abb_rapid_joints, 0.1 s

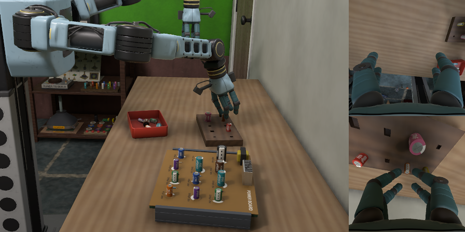R joints 86 22 -98 66 -101 64 124, 642 -100 56, 33 8 -94, -25 97 0, 20, tips 18 -18 131, 19 18 131, -19 18 132, -19 -18 131. L joints 108 34 -96 77 -76 97 -46, 543 178 232, 0 0 -100, 0 -100 0, 112, tips 19 66 131, 19 -66 131, -19 -66 131, -19 66 131. Torso joints 627. Base. Camera 359 -1288 480, 8 93 -35, 100 -8 2
T_ROB_R: MoveAbsJ [86.4,21.5,-97.7,66.3,-100.8,63.6,124.2], vmax, fine, tool0;
T_ROB_R: g_MoveTo 19.7;
T_ROB_R: Set_thumb [18.3,-17.9,131.2];
T_ROB_R: Set_index [18.6,18.1,131.1];
T_ROB_R: Set_middle [-18.6,17.6,131.5];
T_ROB_R: Set_ring [-18.6,-17.8,131.0];
T_ROB_L: MoveAbsJ [108.2,33.7,-96.1,77.1,-76.2,97.3,-46.5], vmax, fine, tool0;
T_ROB_L: g_MoveTo 111.7;
T_ROB_L: Set_thumb [18.6,66.1,131.0];
T_ROB_L: Set_index [18.6,-66.1,131.0];
T_ROB_L: Set_middle [-18.6,-66.1,131.0];
T_ROB_L: Set_ring [-18.6,66.1,131.0];
Set_torso [627.4];
Set_base [0.0,0.0,0.0];

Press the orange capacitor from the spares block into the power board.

T_ROB_R: MoveAbsJ [86.1,21.5,-97.8,66.3,-101.1,63.2,124.5], vmax, fine, tool0;
T_ROB_R: g_MoveTo 19.5;
T_ROB_R: Set_thumb [18.3,-17.6,130.7];
T_ROB_R: Set_index [18.6,17.6,131.0];
T_ROB_R: Set_middle [-18.6,17.6,131.6];
T_ROB_R: Set_ring [-18.6,-17.4,131.0];
Set_base [0.0,-0.1,0.0];
